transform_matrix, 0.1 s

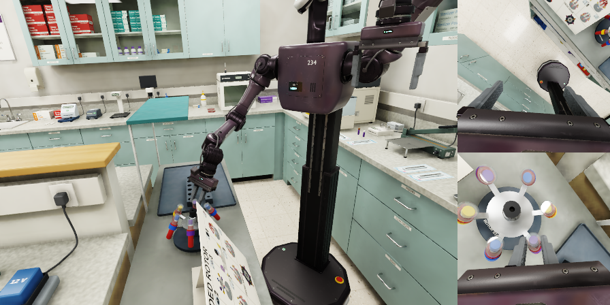R 574 -220 127, 39 -18 -90, 22 -93 28, 24. L 421 355 608, 0 0 -100, 0 -100 0, 110. Base. Camera 1098 518 684, -66 -66 -36, -70 72 -5
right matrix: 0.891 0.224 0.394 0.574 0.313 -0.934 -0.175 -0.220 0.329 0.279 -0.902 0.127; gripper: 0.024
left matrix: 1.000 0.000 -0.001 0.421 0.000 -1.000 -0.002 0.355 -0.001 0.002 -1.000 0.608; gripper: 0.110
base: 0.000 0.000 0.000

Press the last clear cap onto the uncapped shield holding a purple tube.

right matrix: 0.896 0.229 0.380 0.570 0.313 -0.933 -0.176 -0.223 0.314 0.277 -0.908 0.119; gripper: 0.016
left matrix: 1.000 0.000 -0.003 0.421 0.000 -1.000 -0.002 0.355 -0.003 0.002 -1.000 0.608
